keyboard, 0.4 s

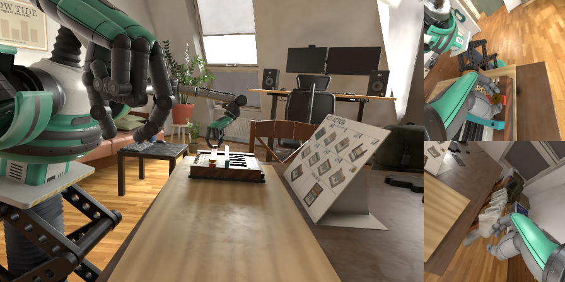R -87 49 289, 1 100 0, 99 -1 -14, 22, tips 15 28 124, 24 65 125, 6 65 125, -10 40 66, -22 39 59. L 27 261 1201, -1 100 1, 89 1 46, 21, tips 15 -28 124, 24 -64 126, 6 -64 125, -11 -43 56, -22 -42 51. Base. Camera 352, 1 20 98, 100 -5 0

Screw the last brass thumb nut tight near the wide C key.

L> q1 x15 thumb -1 3 1 index 0 -3 1 middle 0 -2 1
